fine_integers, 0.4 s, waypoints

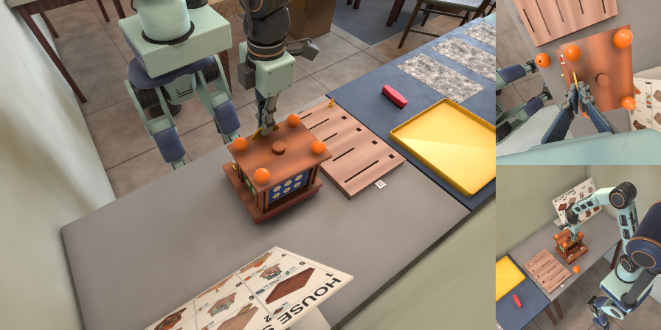R 457 40 183, 1 1 -100, 100 -7 0, 3. Base. Camera 804 -210 629, -50 29 -81, 54 84 -4
45734,3967,18300,-22980,-21419,-117,295,0,0,0

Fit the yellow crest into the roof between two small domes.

45733,3969,18293,-22971,-21423,-120,1839,0,0,0
